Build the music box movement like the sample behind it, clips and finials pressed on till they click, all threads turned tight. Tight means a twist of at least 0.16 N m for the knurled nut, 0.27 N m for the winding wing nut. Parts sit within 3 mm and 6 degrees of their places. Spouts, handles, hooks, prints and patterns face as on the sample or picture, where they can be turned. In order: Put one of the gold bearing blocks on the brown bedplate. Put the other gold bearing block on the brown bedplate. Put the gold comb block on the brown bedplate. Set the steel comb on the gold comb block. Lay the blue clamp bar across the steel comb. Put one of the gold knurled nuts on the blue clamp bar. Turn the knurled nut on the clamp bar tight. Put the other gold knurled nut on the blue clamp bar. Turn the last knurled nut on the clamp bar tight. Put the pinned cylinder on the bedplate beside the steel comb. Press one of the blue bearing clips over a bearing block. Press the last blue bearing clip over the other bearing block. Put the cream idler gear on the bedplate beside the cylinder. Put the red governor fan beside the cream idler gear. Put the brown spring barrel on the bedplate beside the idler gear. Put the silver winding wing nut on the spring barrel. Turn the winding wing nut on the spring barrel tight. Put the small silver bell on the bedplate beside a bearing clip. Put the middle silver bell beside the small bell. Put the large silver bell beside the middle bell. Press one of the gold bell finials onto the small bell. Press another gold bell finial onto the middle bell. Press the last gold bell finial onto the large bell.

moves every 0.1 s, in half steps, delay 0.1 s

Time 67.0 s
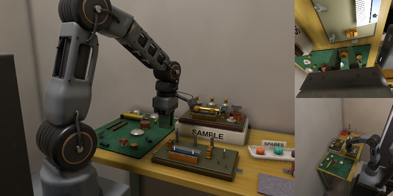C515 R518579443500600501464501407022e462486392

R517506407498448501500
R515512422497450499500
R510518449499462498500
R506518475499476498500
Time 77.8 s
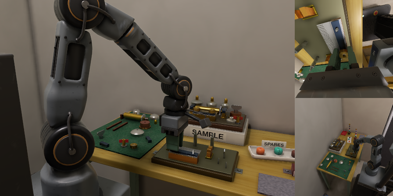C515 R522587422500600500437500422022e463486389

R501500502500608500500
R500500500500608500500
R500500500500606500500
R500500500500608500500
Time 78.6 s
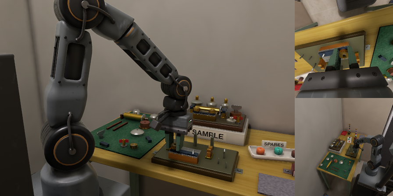C515 R522587422501600500423501563022e463486389

R500498500500606500500
R500498500500606500500
R500498500500606500500
R500498500500604500500
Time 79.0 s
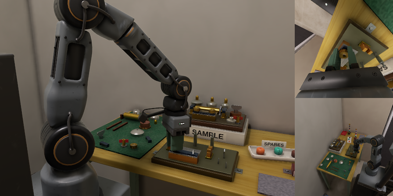C515 R522587422501600500491500600022e463486389

R500498500500604500500
R501498502500604500500
R501498502500606500500
R501498502500606500500
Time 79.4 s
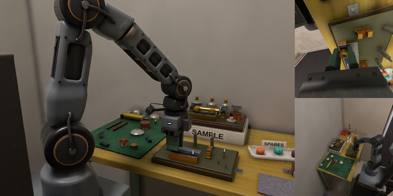C515 R522587422501600500563500577022e463486389

R501498502500604500500
R501498502500604500500
R501498502500606500500
R501498502500606500500
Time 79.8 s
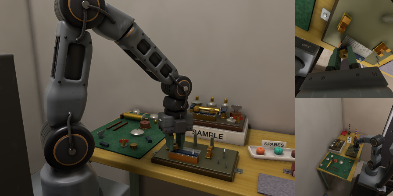C515 R522587422500600500599500511022e463486389

R501498502502606499510
R501498502500606500500
R501498502500598500500
R500500500500562500500
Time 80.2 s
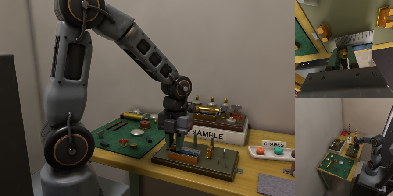C515 R522587422500600500578500437031e463486389

hold
hold
hold
hold
hold
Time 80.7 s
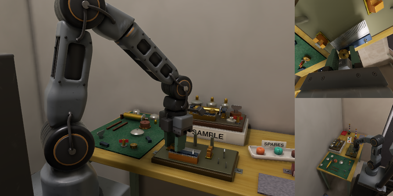C515 R522587422500600500565500424032e463486389

R500498500500456500500
R500498500500414500500
R500500500500398500500
R500500500500394500500
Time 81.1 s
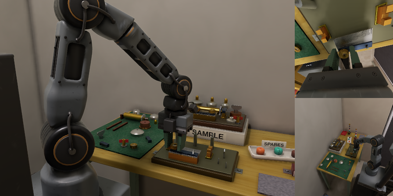C515 R522587422501600500594500465032e463486389

R500500500500394500500
R500500500500394500500
R500500500500396500500
R500500500500396500500
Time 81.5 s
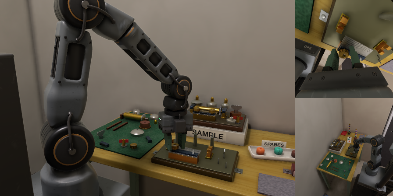C515 R522587422501600500591499541032e463486389

R500500500500394500500
R500500500500394500500
R500500500500396500500
R500500500500394500500
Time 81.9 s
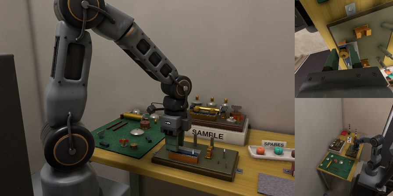C515 R522587422501600500535500594032e463486389

R500500500500396500500
R500500500500396500500
R500500500500396500500
R500500500500394500500
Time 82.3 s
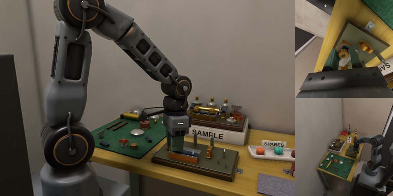C515 R522587422501600500458500591032e463486389

R500500500500396500500
R500500500500394500500
R500500500500394500500
R500500500500396500500
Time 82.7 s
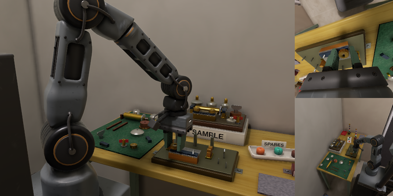C515 R522587422501600501406500535032e463486389

R500500500499394498500
R500500500499394498500
R500500500500396500500
R500500500500396500500
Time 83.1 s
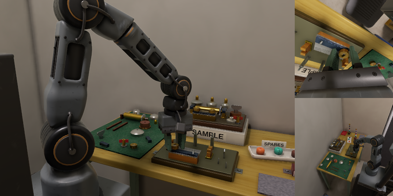C515 R522587422501600500409501459032e463486389

R500500500500396500500
R500498500500394500500
R500500500500394500500
R500500500500394500484
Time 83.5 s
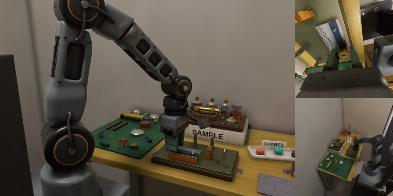C515 R522587422501600500465501406032e463486389

R500500500500394500500
R500500500500400500500
R500500500500438500500
R500500500500478500500
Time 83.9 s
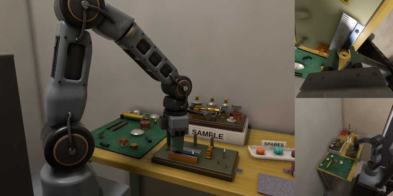C515 R522587422500600500529500404024e463486389

hold
hold
hold
hold
R501500502500544500492
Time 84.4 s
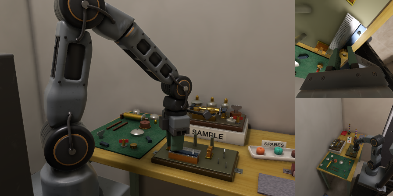C515 R522587422500600500530500405022e463486389

R501500502500588500500
R501500502500604500500
R501500502500606500500
R501500502500606500500
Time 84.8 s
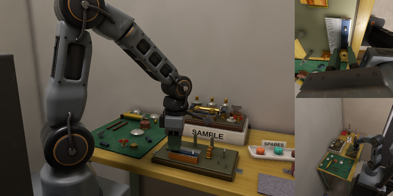C515 R522587422500600500462500407022e463486389

R500500500500608500500
R500500500500606500500
R500500500500604500500
R501500502500606500500
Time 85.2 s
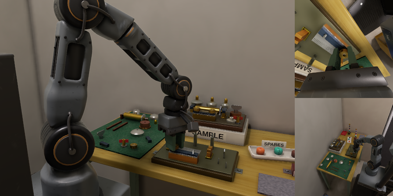C515 R522587422501600500408501462022e463486389

R501500502500606500500
R501498502500606500500
R500498500500606500500
R500498500500606500500
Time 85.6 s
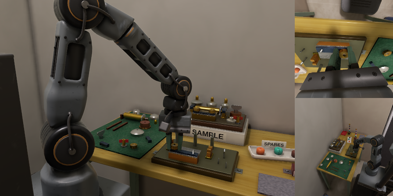C515 R522587422501600500408501538022e463486389

R500498500500606500500
R500498500500604500500
R500498500500604500500
R500498500500606500500
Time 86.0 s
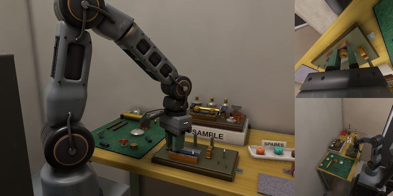C515 R522587422501600500461500592022e463486389

R501498502500606500500
R501498502500604500500
R501498502500604500500
R500498500500604500500
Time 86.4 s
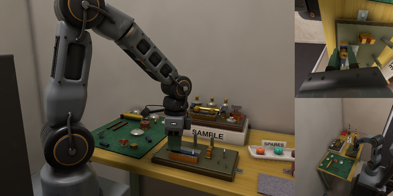C515 R522587422501600500538500592022e463486389

R500498500500606500500
R500498500500606500500
R501498502500606500500
R501498502500606500500
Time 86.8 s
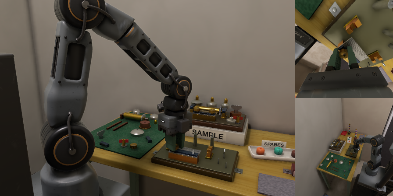C515 R522587422501600500592500539022e463486389

R501498502500606500500
R501498502500604500500
R501498502500604500510
R501498502500606500500
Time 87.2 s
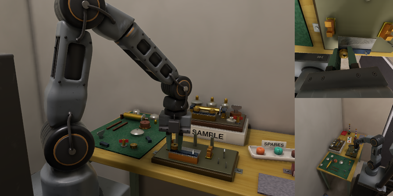C515 R522587422500600500593500463022e463486389

R501498502500600500500
R501498502500562500500
R500498500500522500500
hold
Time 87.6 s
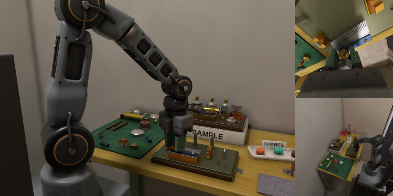C515 R522587422501600500565500424032e463486389

hold
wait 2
R500500500500456500500
R500500500500412500500
R500500500500396500500
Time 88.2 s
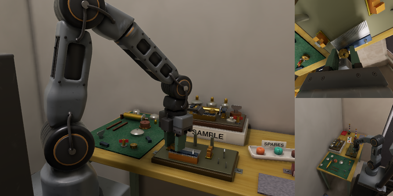C515 R522587422501600500580500440032e463486389

R500500500500396500500
R500500500500396500500
R500500500500396500500
R500500500500396500500
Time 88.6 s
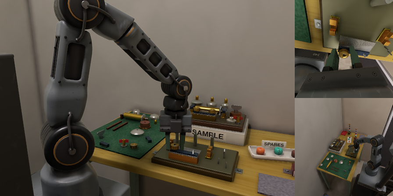C515 R522587422501600500599499514032e463486389

R500500500500396500500
R500500500500396500500
R500500500500396500500
R500500500500394500500
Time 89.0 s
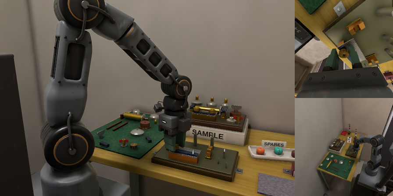C515 R522587422501600500561499579032e463486389

R500500500500394500500
R500500500500394500500
R500500500500396500500
R500500500500396500500
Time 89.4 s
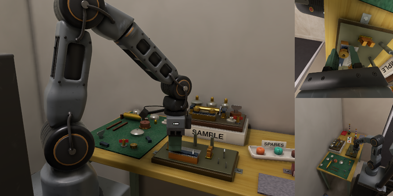C515 R522587422501600500486500599032e463486389

R500500500500396500500
R500500500500396500500
R500500500500394500500
R500500500500394500500
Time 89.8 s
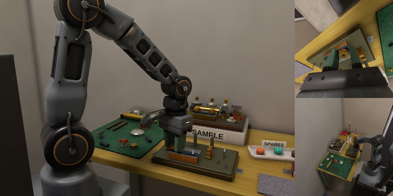C515 R522587422501600501421500561032e463486389

R500500500500394500500
R500500500500394500500
R500500500499394498500
R500500500499396498500
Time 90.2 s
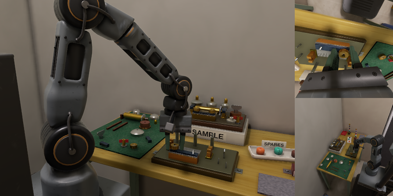C515 R522587422500600501401500486032e463486389

R500498500500396500500
R500498500500394500500
R500500500500394500500
R500500500500394500500
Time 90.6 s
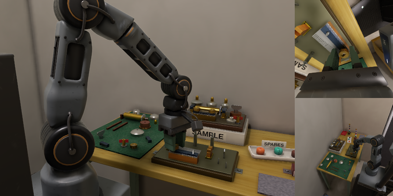C515 R522587422501600500440501420032e463486389

R500500500500396500484
R500500500500396500500
R500500500500402500500
R500500500500438500500
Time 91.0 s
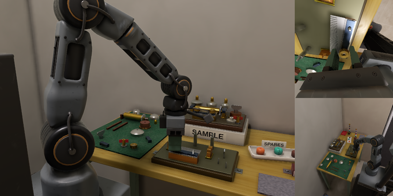C515 R522587422501600500512500401032e463486389

R500500500500478500500
hold
hold
hold
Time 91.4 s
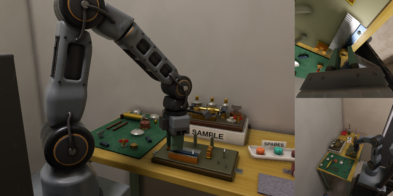C515 R522587422501600500530500405022e463486389

hold
R501500502500544500490
R501500502500586500500
R501500502500604500500
R501500502500606500500
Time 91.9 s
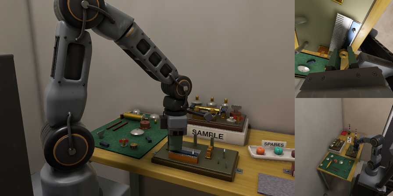C515 R522587422501600500491500400022e463486389

R500500500500608500500
R500500500500606500500
R500500500500606500500
R501500502500606500500
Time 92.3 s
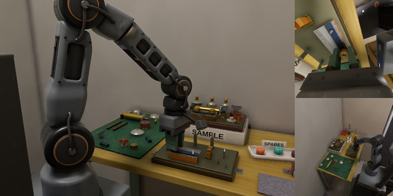C515 R522587422501600500423501437022e463486389

R501500502500606500500
R501500502500604500500
R501500502500606500500
R501500502500606500500
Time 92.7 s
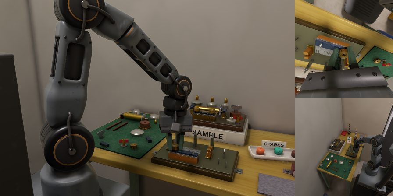C515 R522587422501600500400501510022e463486389

R500500500500606500500
R500500500500606500500
R500500500500604500500
R501500502500604500500
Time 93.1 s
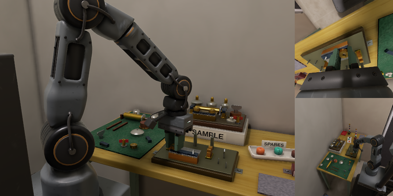C515 R522587422501600500437500578022e463486389

R501500502500604500500
R501500502500606500500
R501500502500606500500
R500500500500604500500
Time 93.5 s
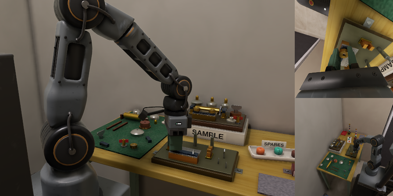C515 R522587422501600500510500600022e463486389

R500500500500604500500
R501500502500606500500
R501500502500606500500
R501500502500604500500
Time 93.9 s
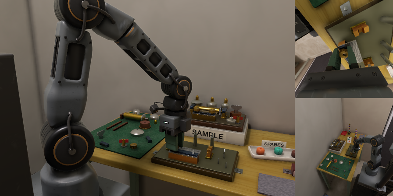C515 R522587422501600500577500563022e463486389

R501500502500606500500
R501498502500606500500
R501498502500604500500
R501498502500604500510
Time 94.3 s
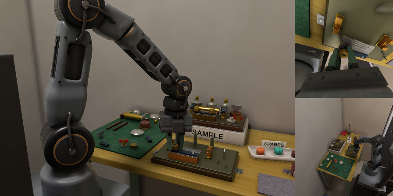C515 R522587422500600500600500490022e463486389

R501498502500606500500
R501498502500600500500
R501498502500562500500
hold
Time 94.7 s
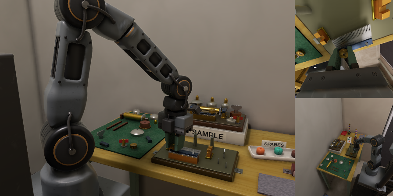C515 R522587422500600500568500427030e463486389

hold
hold
hold
hold
R499500498500456500500
